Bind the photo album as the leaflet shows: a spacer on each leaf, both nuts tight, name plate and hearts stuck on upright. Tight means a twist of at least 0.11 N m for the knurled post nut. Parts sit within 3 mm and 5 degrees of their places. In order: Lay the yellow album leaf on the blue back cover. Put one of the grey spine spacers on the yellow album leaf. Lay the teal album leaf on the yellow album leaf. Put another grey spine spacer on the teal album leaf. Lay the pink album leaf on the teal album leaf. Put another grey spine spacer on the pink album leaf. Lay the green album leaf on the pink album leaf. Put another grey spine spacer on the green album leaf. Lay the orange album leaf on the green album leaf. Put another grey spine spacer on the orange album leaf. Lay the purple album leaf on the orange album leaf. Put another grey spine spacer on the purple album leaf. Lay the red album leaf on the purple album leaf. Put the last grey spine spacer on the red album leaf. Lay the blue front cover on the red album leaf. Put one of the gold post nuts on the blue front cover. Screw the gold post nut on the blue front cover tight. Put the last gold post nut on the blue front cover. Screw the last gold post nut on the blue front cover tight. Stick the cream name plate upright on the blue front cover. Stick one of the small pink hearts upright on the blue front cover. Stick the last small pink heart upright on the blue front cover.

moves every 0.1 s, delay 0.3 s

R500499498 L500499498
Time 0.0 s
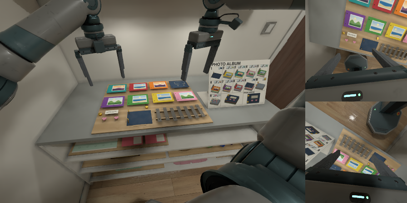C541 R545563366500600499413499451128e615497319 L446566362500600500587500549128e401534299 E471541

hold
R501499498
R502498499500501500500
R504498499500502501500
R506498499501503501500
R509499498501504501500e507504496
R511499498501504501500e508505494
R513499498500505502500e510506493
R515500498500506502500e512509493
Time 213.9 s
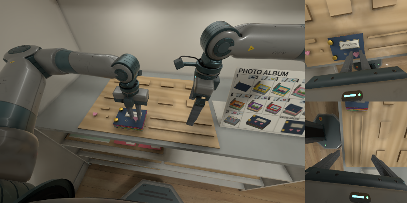C547 R536593323500600500528500596128e619528308 L476615328500600500599500485025e392550339 E509547

hold
L500503499500501498500
L499508499500502496500
L499511499
L499511500500502497500
L500509499
L500507499
L501504499
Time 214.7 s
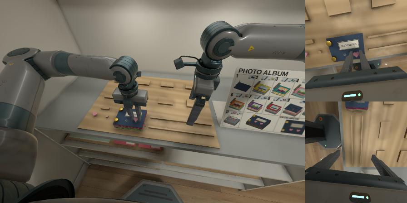C547 R536593323500600500528500596128e619528308 L476617328503600500599497483025e390552338 E509547

L500502499
hold
hold
hold
L500499499500500500515
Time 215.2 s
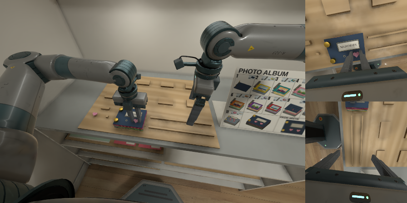C547 R536593323500600500528500596128e619528308 L476620328505600499598495482025e389554338 E509547

L500499499500500500508
hold
hold
L500496499
L500491499
L500488499
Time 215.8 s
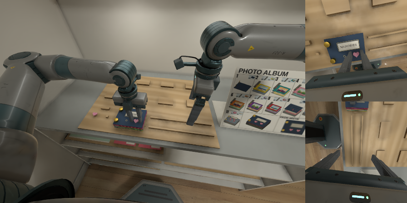C547 R536593323500600500528500596128e619528308 L476620328505600499598495482033e389554338 E509547

hold
hold
hold
hold
L500499499500500500475
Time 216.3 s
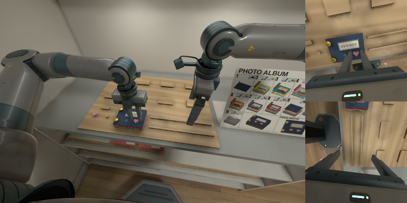C547 R536593323500600500528500596128e619528308 L476618328505600499598495482033e389553338 E509547

hold
hold
hold
L500501499
L500504499
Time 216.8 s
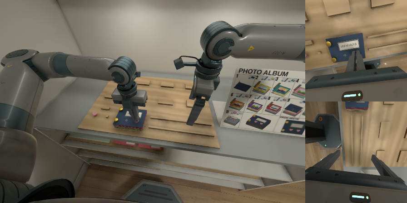C547 R536593323500600500528500596128e619528308 L476617328505600499598495482005e389552338 E509547

L500507499
L501507499
L501505499
hold
L500502499
hold
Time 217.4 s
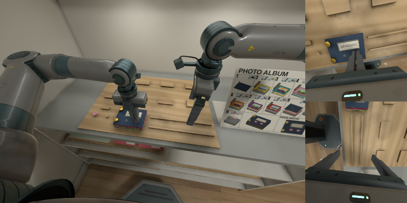C547 R536593323500600500528500596128e619528308 L476619328505600499598495482005e389554338 E509547

hold
L500498499
L500494499
L496487500
L490480502
L474482506501499501500e475487486
L457489510500499501539e457492474
L442496514500499501500e444497463
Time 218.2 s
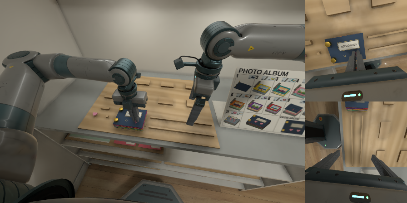C547 R536593323500600500528500596128e619528308 L476619328505600499598495482005e389553338 E509547

L433501516500499501500
L429502517
L428503517500500502500
L428503516
L429503516501500503500
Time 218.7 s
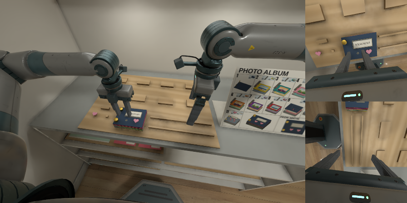C547 R536593323500600500528500596128e619527308 L459614332504600499598496483044e372550327 E509547

L432504516501499503500
L438505514
L451508511
L465510508
L481509504
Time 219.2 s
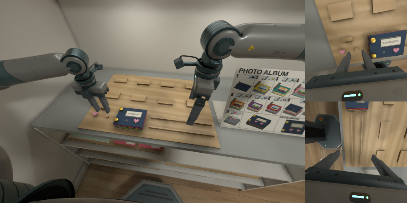C547 R536593323500600500528500596128e620528308 L434615339502600500599497483044e352552306 E509547

hold
hold
hold
L500499499500499501500
Le502497504
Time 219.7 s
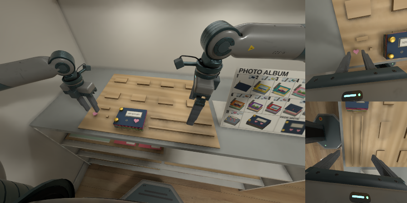C547 R536593323500600500528500596128e620528308 L417619343501600500599499484044e345554296 E509547

hold
hold
hold
L502506499
L502513500
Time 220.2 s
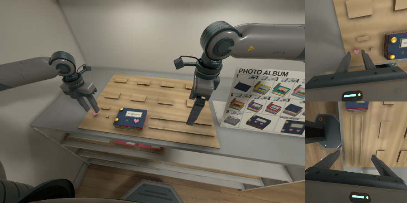C547 R536593323500600500528500596128e620528308 L417620343500600500599500484044e346554297 E509547

L502518500
L502518499
L501513499501499500500
L501507499
hold
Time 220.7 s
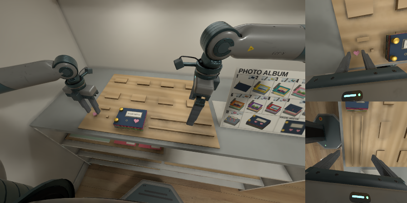C547 R536594323500600500528500596128e620528308 L417624343500600500599500485044e346555297 E509547

hold
hold
L501499499500500500475
hold
hold
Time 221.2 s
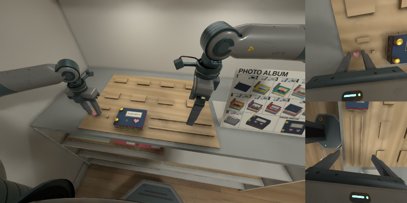C547 R536594323500600500528500596128e620528308 L417627343500600500599500485044e346556297 E509547

hold
hold
L501499499500500500493
hold
hold
L501499499500500500504
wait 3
L502488499
L505477498
L518469494
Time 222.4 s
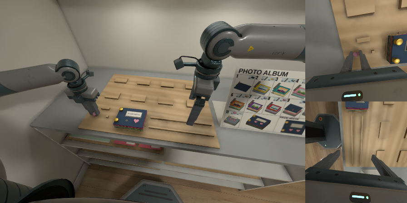C547 R536594323500600500528500596128e620528308 L417627343500600500599500485025e346556297 E509547

L534469488
L552476484e528490539
L564485480e537490549
L571493479
L573496478500501500500
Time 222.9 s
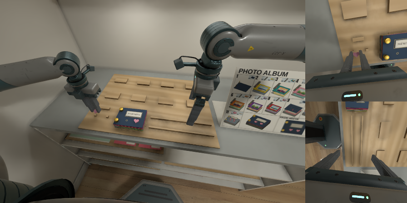C547 R536594323501600500528500596128e620528308 L422619342501600500599500486025e348554300 E509547

L571497478
L566497479
L554498482
L540498487
L524498491
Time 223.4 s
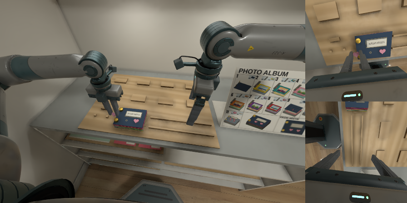C547 R536593323500600500528500596128e619528308 L451615334499600501599501485025e365551321 E509547

L512499495
hold
hold
hold
hold
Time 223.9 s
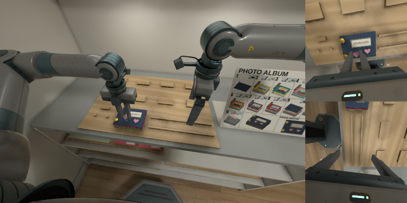C547 R536593323500600500528500596128e619528308 L464615330500600500599500485025e379551332 E509547

hold
hold
L499499500
hold
hold
L500499499
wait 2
L500504499500501498500
L500509499499502496500
L500513499
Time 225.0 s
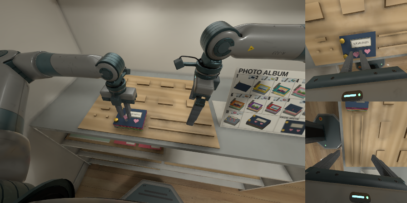C547 R536593323500600500528500596128e619528308 L464615330500600500599500485025e379551332 E509547

L500513499
L500511499
L500508500500500499500
hold
L500502499
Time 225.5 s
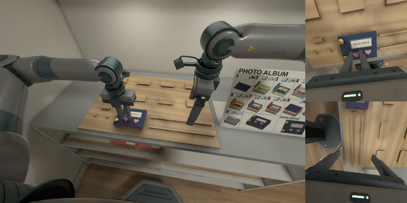C547 R536593323500600500528500596128e619528308 L464619330503600499598497483025e377554331 E509547

hold
hold
hold
L500499499500500500514
L500499499500500500508
hold
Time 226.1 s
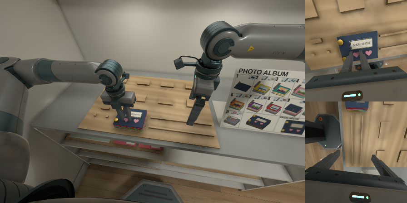C547 R536593323500600500528500596128e619528308 L464621330504600499598496483025e376555330 E509547

hold
L501496499
L500490499
L500488499e501491501
Le501492500
L500495499
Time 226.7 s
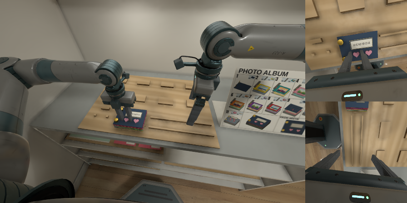C547 R536593323500600500528500596128e619528308 L464621330504600499598496483033e376555330 E509547

hold
hold
hold
L501499499500500500475
hold
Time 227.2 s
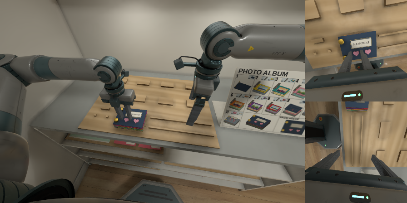C547 R536594323500600500528500596128e619528308 L464618330504600499598496483033e376553330 E509547

hold
hold
L500501499
L500504499
L500507499
L500507499
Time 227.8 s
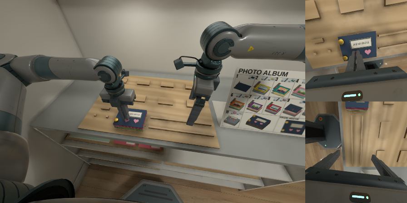C547 R536594323500600500528500596128e619528308 L464618330504600499598496483005e376553330 E509547

L500505499
hold
hold
hold
L500498499
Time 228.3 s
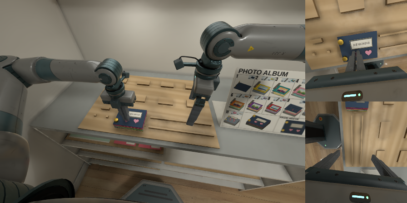C547 R536594323500600500528500596128e619528308 L464620330504600499598496483005e376554330 E509547

L500494499
L499485499
L498475499
L494463500
L489454500501500500540
L485449501500500500540
L483449501500500500540
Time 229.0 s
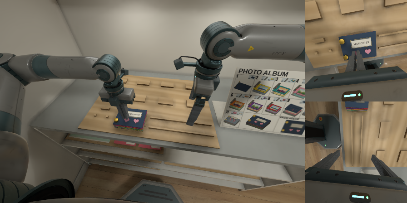C547 R536594323500600500528500596128e619528308 L463615330504600499598496483005e376552330 E509547

L486457501500500500540
L489467500500500501540
L494479500500500501540
L497489500500500501540
L499495499500500500514
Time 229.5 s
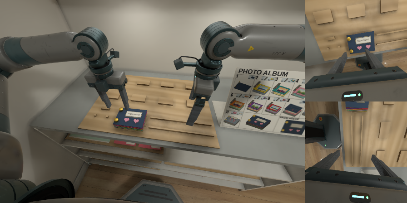C547 R536594323500600500528500596128e619528308 L458597331505600500598495483085e371542326 E509547

L500498499
hold
hold
hold
hold
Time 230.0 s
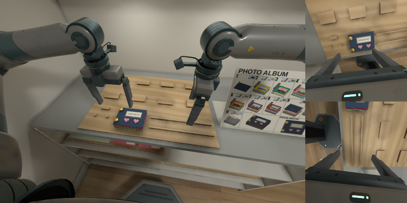C547 R536594323500600500528500596128e619528308 L456593331504600500598496483128e370540325 E509547

hold
hold
hold
hold
hold
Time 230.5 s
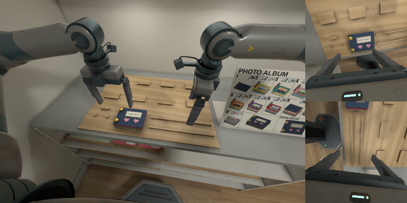C547 R536594323500600500528500596128e619528308 L456593331504600500598496483128e370540325 E509547

hold
hold
hold
hold
hold
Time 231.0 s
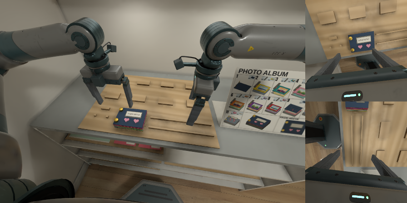C547 R536594323500600500528500596128e619528308 L456593331504600500598496483128e370540325 E509547

done
